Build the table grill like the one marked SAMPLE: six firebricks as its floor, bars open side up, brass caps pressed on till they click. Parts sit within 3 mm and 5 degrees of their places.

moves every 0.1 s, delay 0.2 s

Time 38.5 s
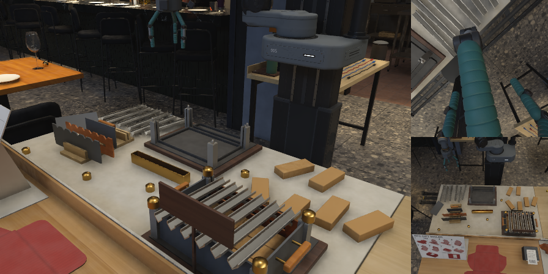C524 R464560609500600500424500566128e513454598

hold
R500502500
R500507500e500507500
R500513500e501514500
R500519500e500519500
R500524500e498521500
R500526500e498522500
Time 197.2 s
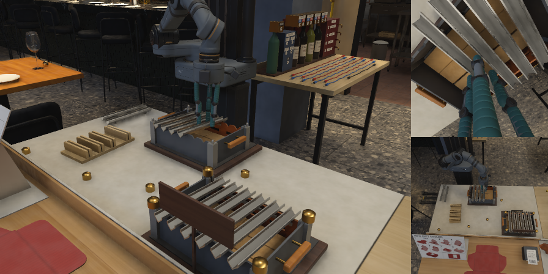C524 R502606523497600496424500565036e481511576

R500500499500500499505
hold
hold
hold
hold
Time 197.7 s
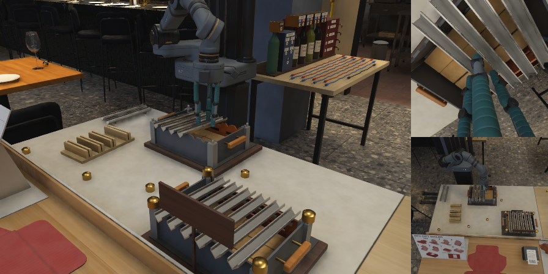C524 R502606523497600496424501565041e481511576

R500496501
R499491501
R496488505
R490487511500500500508
R479489522
R469491531
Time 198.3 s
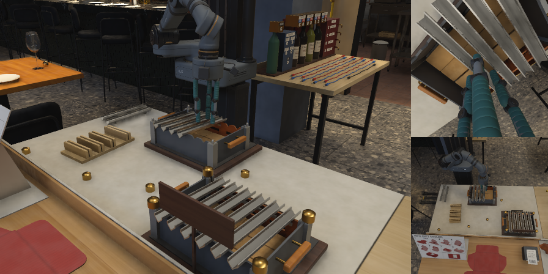C524 R502603524497600495424501565041e480509578

R464494536501500500500
R463497537
R463500537502500500500
R464501537
R463502538502501499500
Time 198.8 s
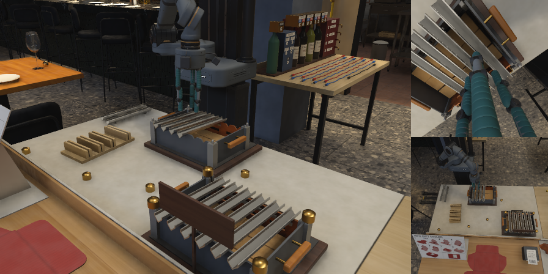C524 R485599540497600495424501565049e470500594

R463503538
R463504537
R463505537
R463505537502500500500e487496527
R464506537
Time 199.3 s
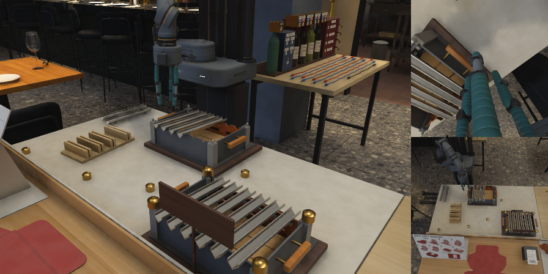C524 R465600561499600497425501566049e460493611

R464508537
R463509536501500500500
R463510536
R464511536501501500500
R465514536502501500500
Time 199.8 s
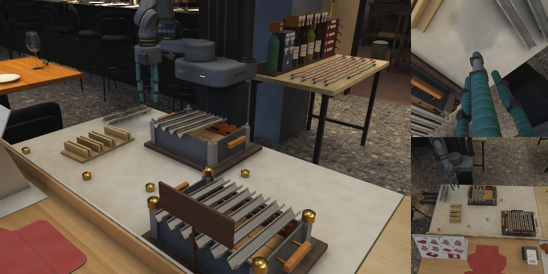C524 R444604581499600498424501566049e452490625

R466517534
R471519528
R478519522
R487517514
R494512506
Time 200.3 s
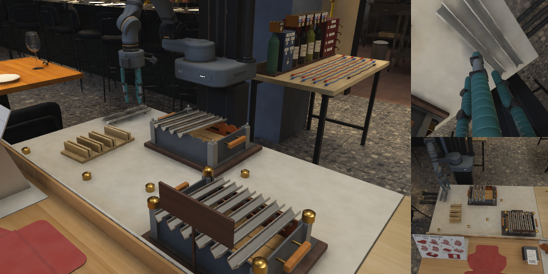C524 R426613599500600499425501566049e443492632

R498506501e499507498
R500502500
R501500501500500500500
hold
R499500499
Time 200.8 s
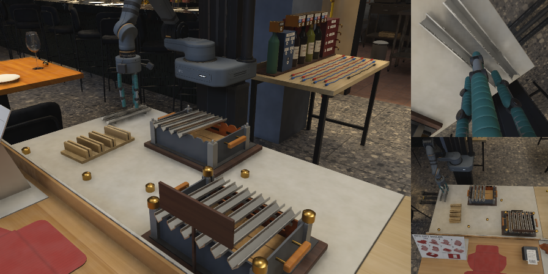C524 R422618603500600500425500566049e440496631

R500501499
R500505498
R499511497500499500500
R499515497
R499515498
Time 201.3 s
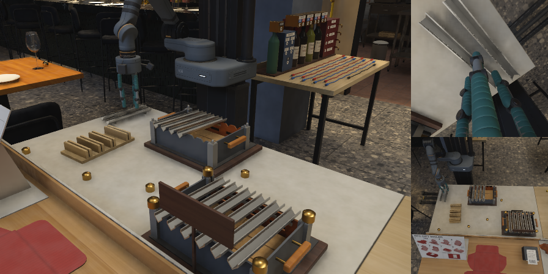C524 R422619603500600500425500566049e440496631

R500513499
R500510500
hold
hold
hold
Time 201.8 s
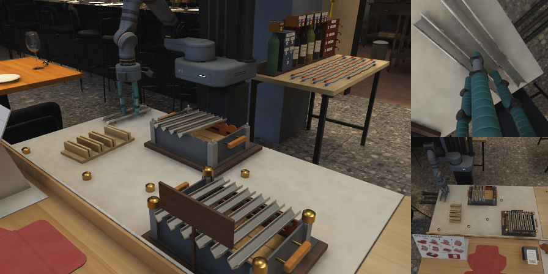C524 R421627602500600500424500566049e437501626

R501500500500500500479
hold
hold
hold
hold
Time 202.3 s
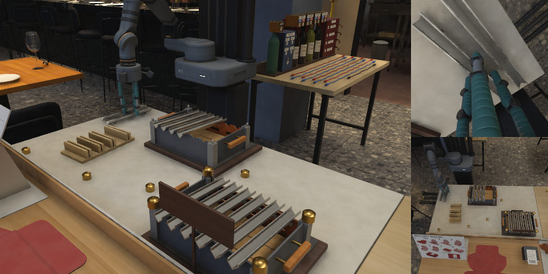C524 R422627602500600500424500566044e437501626

hold
hold
hold
hold
hold
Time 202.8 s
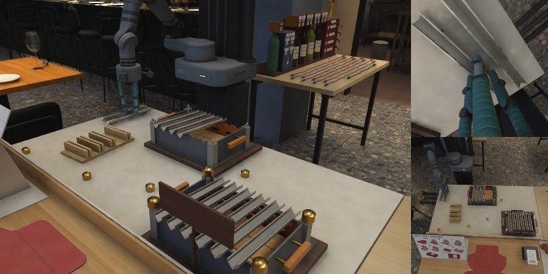C524 R422627602500600500424500566036e437501626

R500492499
R503482497
R511471489
R521464480
R528466472
R532472468500499501500
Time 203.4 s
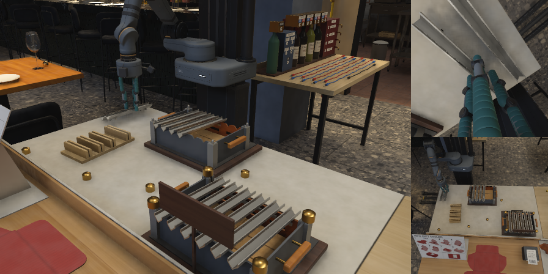C524 R424620600500600500424500566036e440496628

R535476465
R537479464499500500500
R537482463e515500488
R537484464
R538485464499500500500
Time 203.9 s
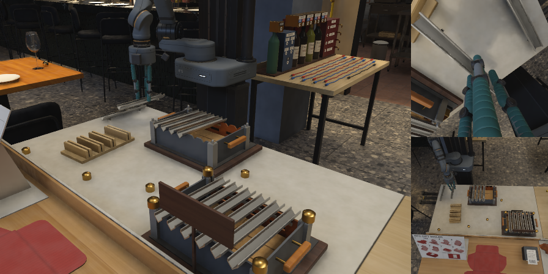C524 R442604583498600500424499565036e451490625

R538487462
R538489462
R538490462498500500500
R538491463
R539491463
